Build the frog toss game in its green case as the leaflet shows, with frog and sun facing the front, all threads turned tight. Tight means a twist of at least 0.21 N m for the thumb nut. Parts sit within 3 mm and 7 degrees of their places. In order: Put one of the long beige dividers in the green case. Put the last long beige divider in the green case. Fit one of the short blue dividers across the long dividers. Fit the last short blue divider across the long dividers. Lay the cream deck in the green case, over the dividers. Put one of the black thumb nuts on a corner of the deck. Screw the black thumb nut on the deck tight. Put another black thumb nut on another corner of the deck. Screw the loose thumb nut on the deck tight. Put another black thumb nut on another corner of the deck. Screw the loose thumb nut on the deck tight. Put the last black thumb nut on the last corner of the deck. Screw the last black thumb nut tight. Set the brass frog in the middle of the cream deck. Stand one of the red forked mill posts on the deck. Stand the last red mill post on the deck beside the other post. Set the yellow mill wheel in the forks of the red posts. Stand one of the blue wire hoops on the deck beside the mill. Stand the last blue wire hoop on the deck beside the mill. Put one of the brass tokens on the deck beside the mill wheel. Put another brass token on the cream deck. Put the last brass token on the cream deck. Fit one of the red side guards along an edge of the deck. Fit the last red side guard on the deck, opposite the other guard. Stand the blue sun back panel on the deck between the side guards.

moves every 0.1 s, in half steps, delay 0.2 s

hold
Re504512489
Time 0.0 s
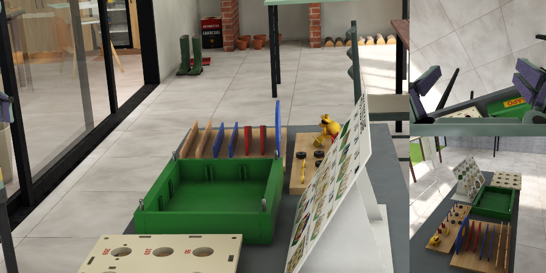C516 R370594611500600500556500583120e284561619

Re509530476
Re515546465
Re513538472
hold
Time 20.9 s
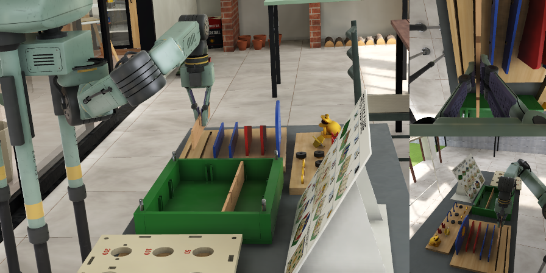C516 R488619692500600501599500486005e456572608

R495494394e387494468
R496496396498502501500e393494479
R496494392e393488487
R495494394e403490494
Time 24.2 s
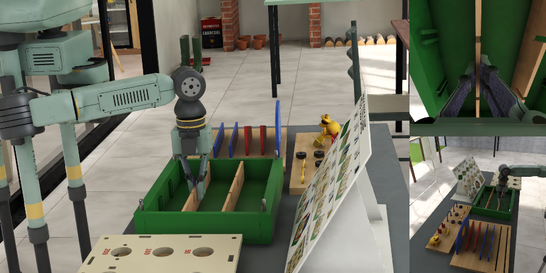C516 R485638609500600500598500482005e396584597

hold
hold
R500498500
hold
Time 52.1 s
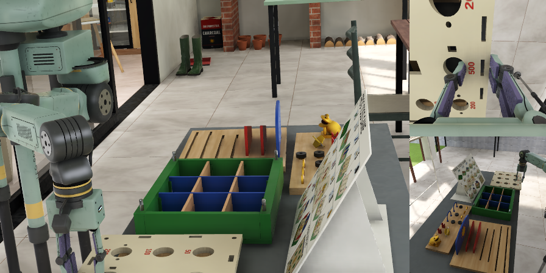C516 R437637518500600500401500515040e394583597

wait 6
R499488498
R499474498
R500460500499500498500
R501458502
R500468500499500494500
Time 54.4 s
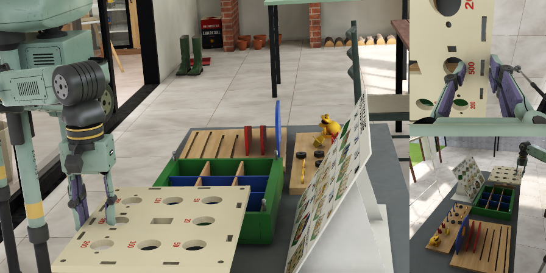C516 R443616535500600499401500516040e385571603

R540490602502500495500e473488517
R537490600e478488514
R538492601e483494510
R540492601500500496500e489512501
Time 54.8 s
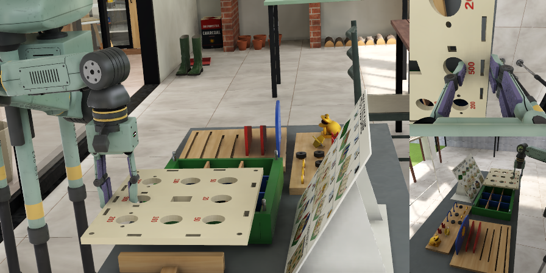C516 R451615555499600499401500516040e378567607

R539490599e496516495
R539492599502500495500
R539492599
R540492602e513488500
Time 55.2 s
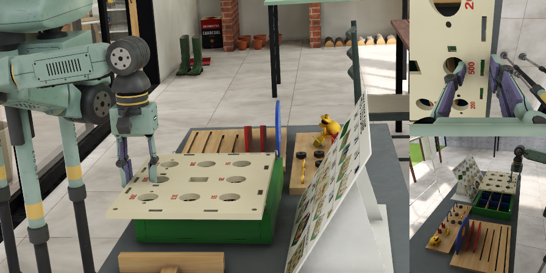C516 R459614577499600499401499517040e376567609

R542492602500500496500e522510486
R540498596e528518480
R536506589502500495500
R525520563
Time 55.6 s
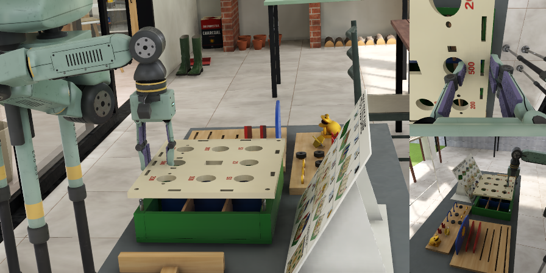C516 R467613597499600499402499517040e379566608

R514526535
R506518513
hold
hold
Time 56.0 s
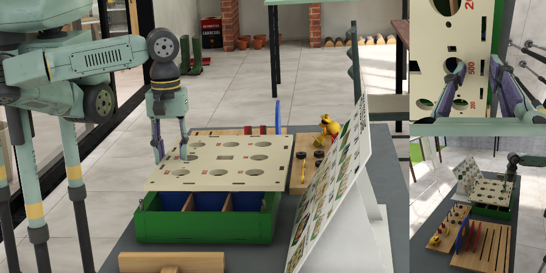C516 R472616611499600500402499517040e383566605

hold
R500498500499502494500
R498498501
R486502502
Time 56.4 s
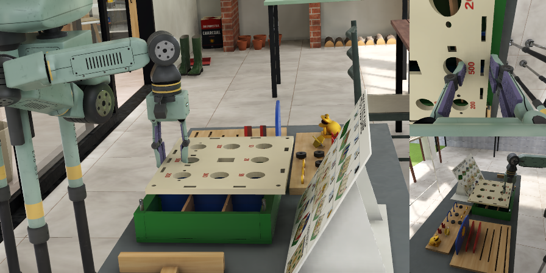C516 R473618612499600500402499517040e383567605

R473506504
R465508505498500496500
R468506506
R480504505
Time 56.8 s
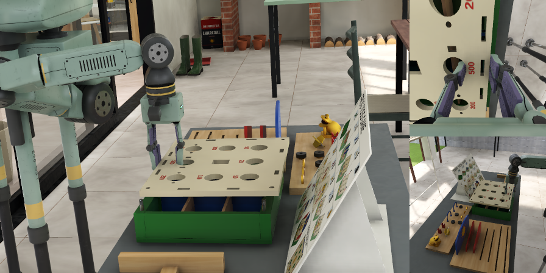C516 R469619612500600500402500518040e380568606

hold
hold
hold
R500500500
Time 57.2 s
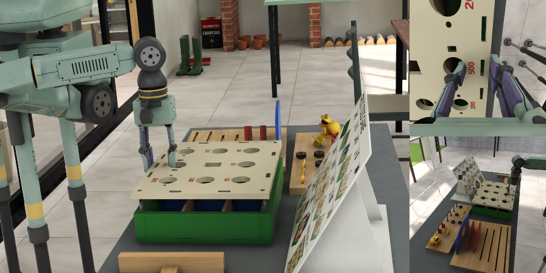C516 R465620613500600500402500518040e376569608

R500504500
R500508500
R500510500
R500510500
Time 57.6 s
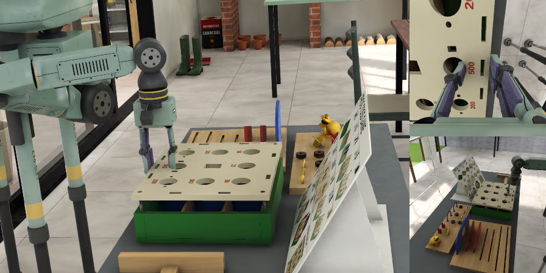C516 R465621613500600500402500518040e376569608

R501510502
R501512502
R500512500
hold
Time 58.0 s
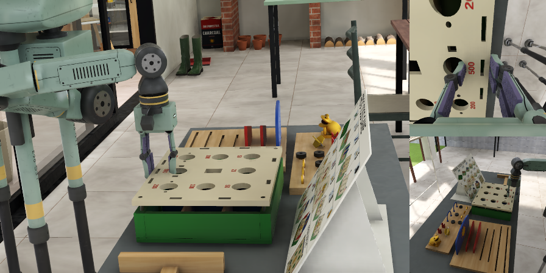C516 R465624613500600500402500518040e376571607

hold
hold
hold
R502502499
R502508499
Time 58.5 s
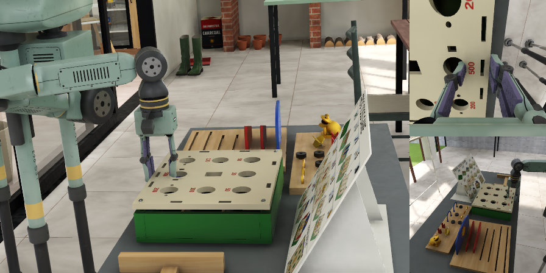C516 R465626613500600500402500518040e375571607

R500510500
R500508500
hold
hold
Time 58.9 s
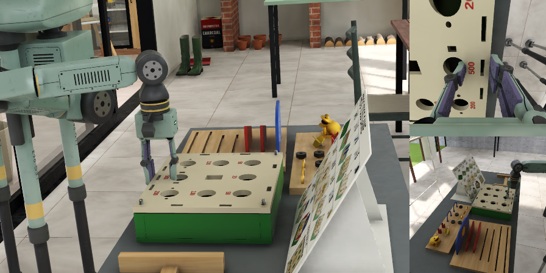C516 R465628613500600500402500518040e376572607

hold
R500502500500500500514
hold
hold
hold
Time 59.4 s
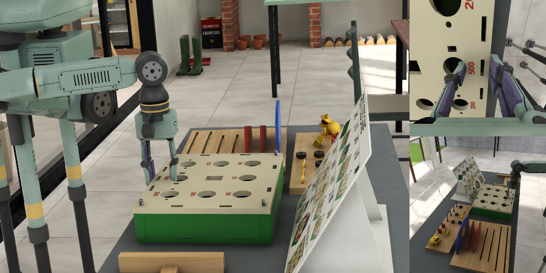C516 R466628613500600500402500518041e376572607

hold
hold
R501480502500498500500
R503462503500494500488
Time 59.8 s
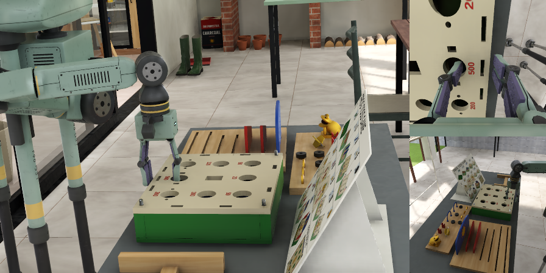C516 R465629613500600500402500518054e375573607

R521456512498482501500
R543464526500470500500
R570478543500464500500
R585494551500466500500
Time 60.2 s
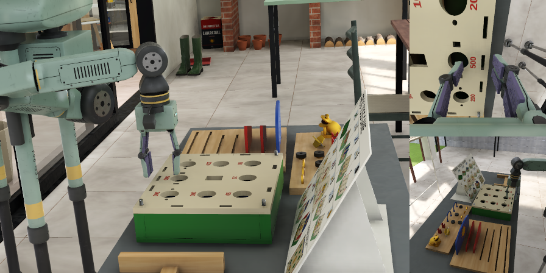C516 R466624614500600500401500515052e377570607

R592502557500466500500e610494471
R593504559500466500500e614500476
R595504558500464500500
R595506558500464500500
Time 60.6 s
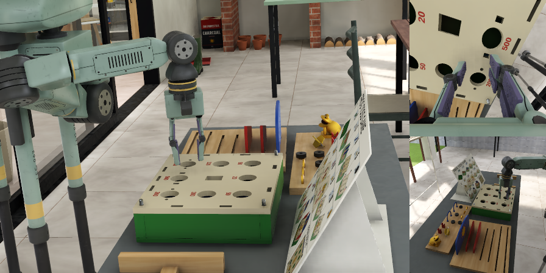C516 R483620624500600500401500487042e397567601

R592506557501464497500
R593504559501462497500
R592504557501464497500
R594504556499464498500
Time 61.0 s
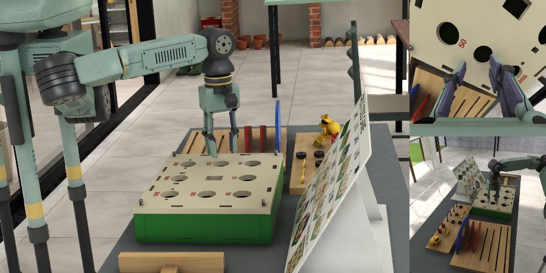C516 R503621636499600500408499462042e422567599

R593506554499464498500
R594506556501464497500
R591506555502464499500
R591504555499464498500
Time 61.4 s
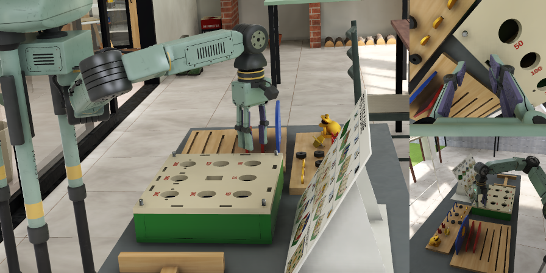C516 R523622649499600499421499438042e445568604

R594504556499464498500
R591506555501466497500
R593510554501466497500
R587518550499468498500
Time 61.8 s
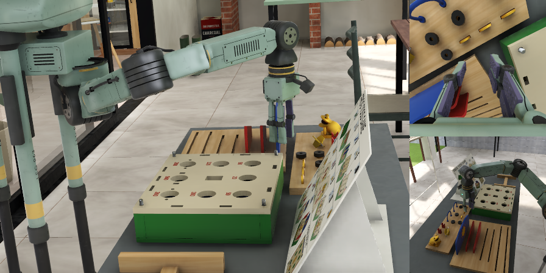C516 R542623660499600500440499420042e466570615

R569530541499468498500
R551540529501466497500
R528544513501474497500
R510538502499484498500
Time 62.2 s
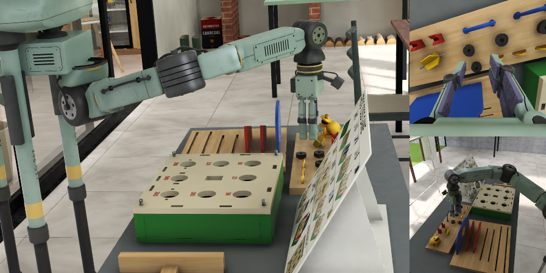C516 R559625671499600500459499409042e482575628

R502524499499492498500
hold
hold
hold
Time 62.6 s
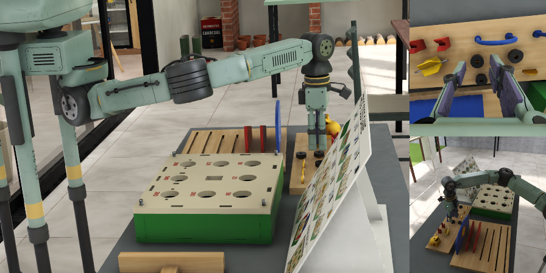C516 R564634674500600500475500403042e485579630

R502514499500498500500
R503528501
R501532502500498500500
R500524500
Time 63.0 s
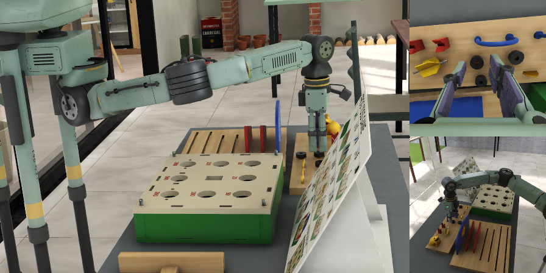C516 R564636673500600500476500403042e485580630

R500512500
R500504500
hold
R500500500500500500460
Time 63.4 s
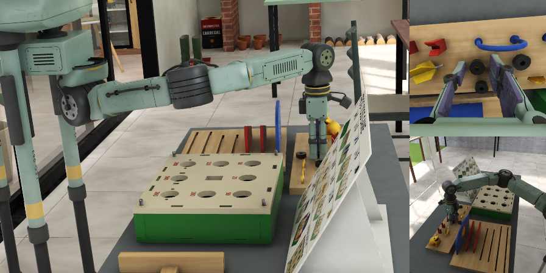C516 R564640674500600500476500403042e485582629

R500500500500500500460
R500500500500500500460
hold
hold
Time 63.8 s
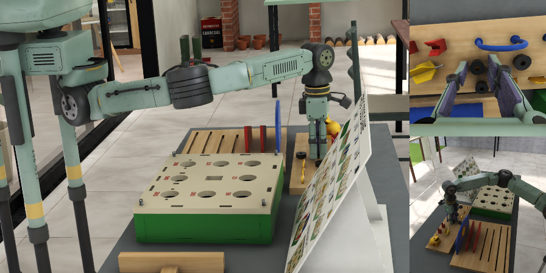C516 R564640674500600500476500403036e485582629

hold
hold
hold
hold
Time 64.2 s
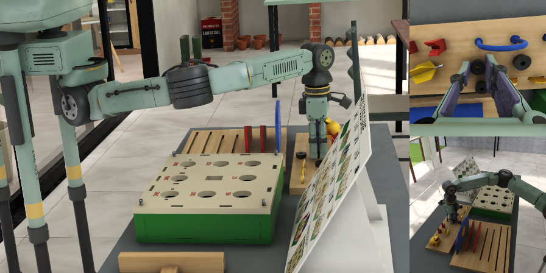C516 R564640674500600500476500403026e485582629

hold
R500482500
R500462500
R500450500
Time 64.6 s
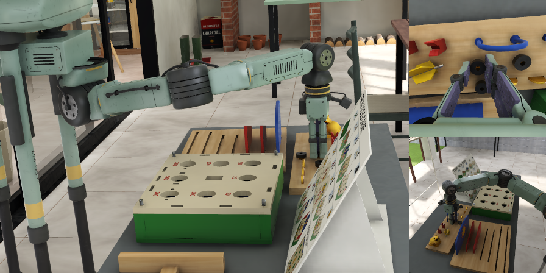C516 R564640674500600500476500403025e485582629

R500454500
R500472500
hold
hold
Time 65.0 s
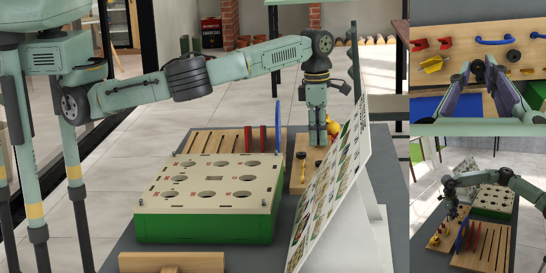C516 R564631674500600500476500403025e485578630

hold
hold
R499490498500494500500
R495478494500486500500
R482468480500476500500
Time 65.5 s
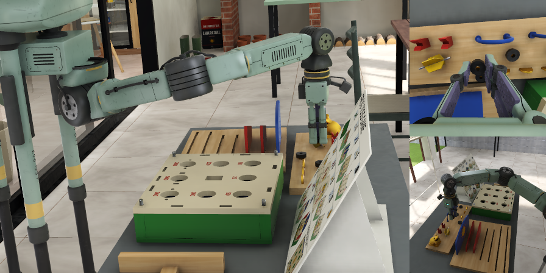C516 R564630673500600500477500403025e485577631

R466464465500470500500
R450464448501468502500e453494451
R440470437501466502500
R438476432501466502500
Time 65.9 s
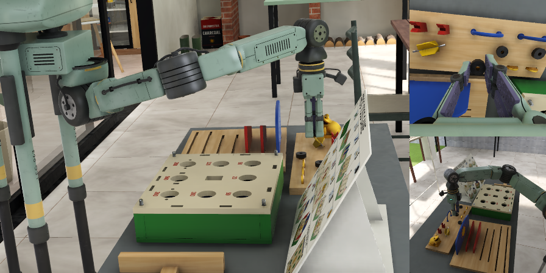C516 R559623668501600500494500400025e481575627

R440478435501466502500
R438480436499464503500
R440482435498464501500
R436482433500466500500
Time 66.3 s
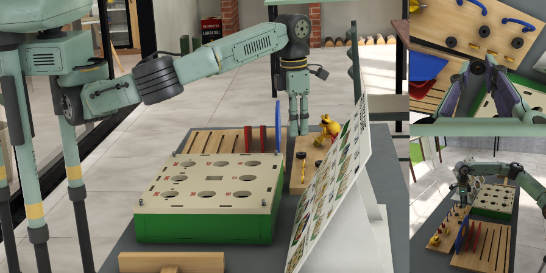C516 R546618655500600500519500402025e468574615

R439486434501468502500
R448500445499466503500
R462514460499468503500e455502479
R480522481501476502500e473494490
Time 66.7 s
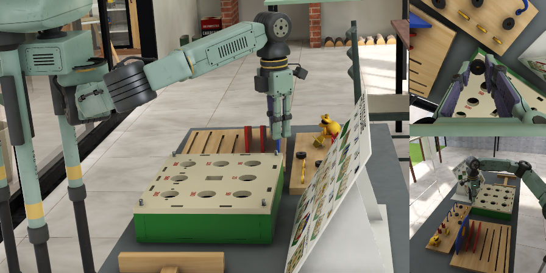C516 R535615642501600500540500408025e454574606

R492522493500486500500e485494496
R499516498500494500500e495498498
R502506499500498500500
hold
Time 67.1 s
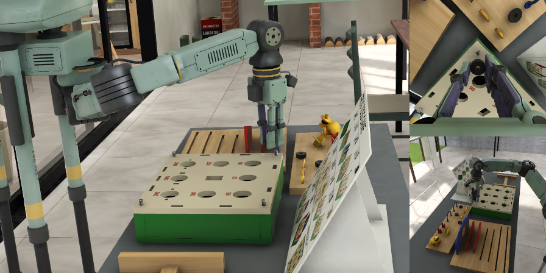C516 R529619637500600500556500417025e447574603

hold
R504500505500492500500
R510502508500484500500
R514504511500478500500
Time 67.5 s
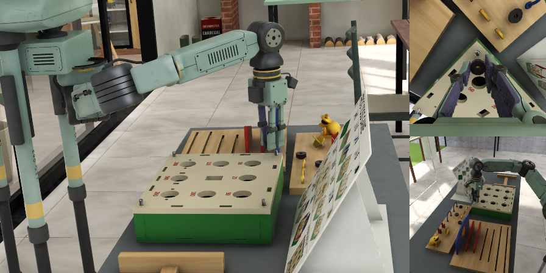C516 R529620637500600500557500418025e447574603

R516504510500474500500
R511504510499480498500
R507506506499490498500
R503510501500496500500
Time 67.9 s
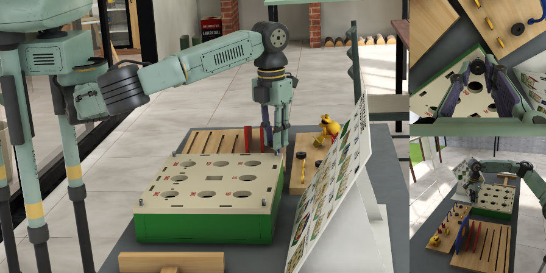C516 R532620639500600500570500429025e451575604

R500512500
R500514500
R500514500
R500510500
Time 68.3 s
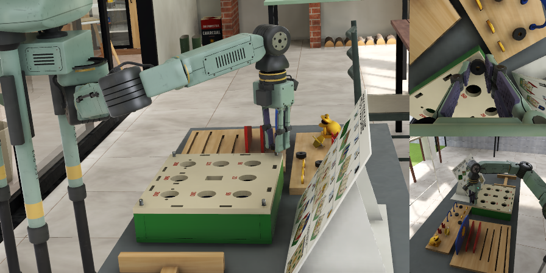C516 R533622640500600500572500431025e451577604

hold
hold
R500502500500544500500
R500502500500590500500
R500502500500610500500
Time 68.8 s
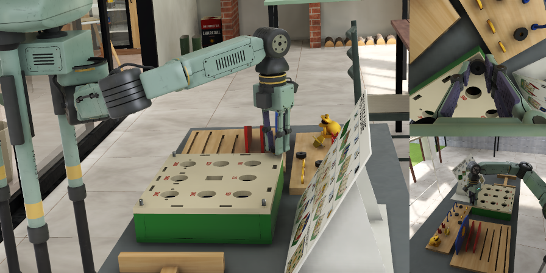C516 R533624640500600500572500431025e451577604

R500502500500608500500
R502502499500610500500
R502502499500610500500
R500502500500610500500
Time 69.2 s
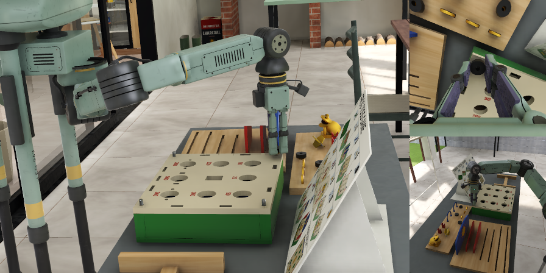C516 R533624640500600500510500400025e450573605

R500502500500610500500e499492503
R500502500500608500500e502506499
R500502500500610500500
R500502500500610500500e500500500
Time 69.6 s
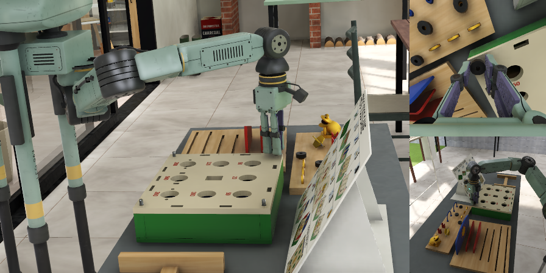C516 R533624640500600500436500423025e449568606

R500502500500612500500e501506497
R500502500500610500500
R500502500500610500500e499504498
R500502500500612500500
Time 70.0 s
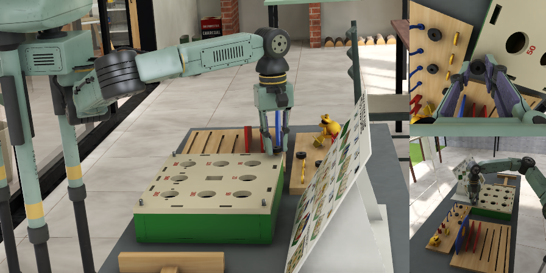C516 R533624640500600500400500493025e449568606

R500502500500604500500e499494503
R500502500500566500500
R500502500500526500500
hold
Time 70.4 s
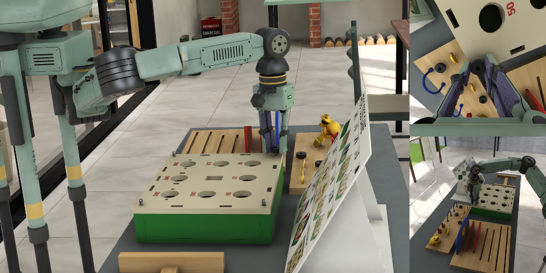C516 R533624640500600500419500559025e449567607

hold
R500502500500498500510
R500502500500498500509
hold
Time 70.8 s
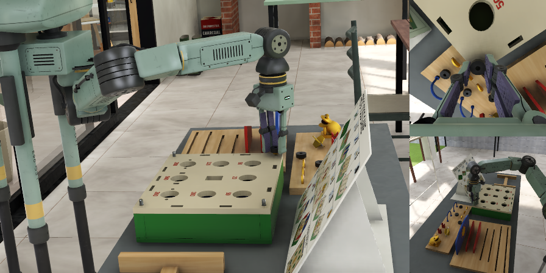C516 R533624640500600500433500574025e449566607

hold
R500498500500498500500
R500500500500488500500
R500504500500472500500
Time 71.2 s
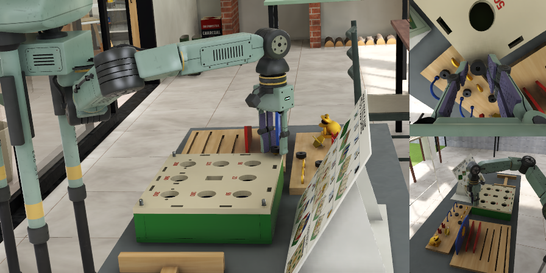C516 R533624639500600500432500573034e449567607

R500504500500438500500
R500502500500408500500
R500500500500392500500
R500500500500388500500
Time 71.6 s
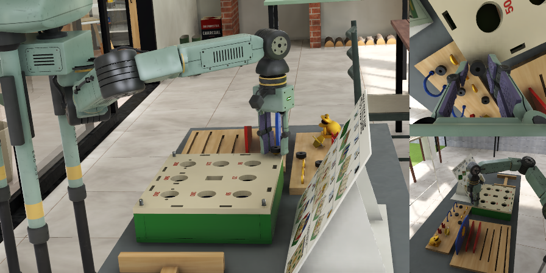C516 R533625639500600500417500556034e449568606

R500500500500390500500
R500500500500388500500
R500500500500388500500
R500500500500390500500e506528495
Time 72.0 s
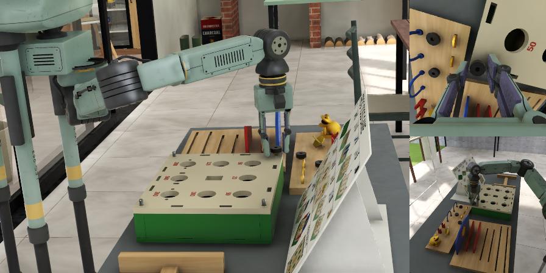C516 R533624639500600500402500481034e450574605

R500500500500388500500
R500500500500388500500
R500500500500390500500e498492501
R500500500500388500500
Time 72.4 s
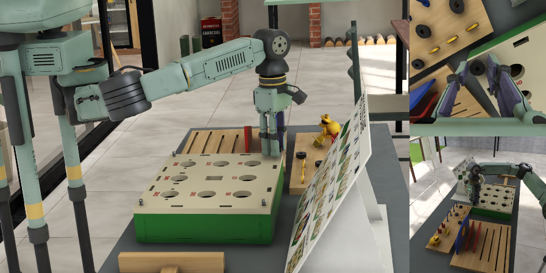C516 R533624640500600500447500415034e452579604

R500500500499390498500
R500502500500390500500e500502500
R500500500500390500500e496488502
R500498500500388500500
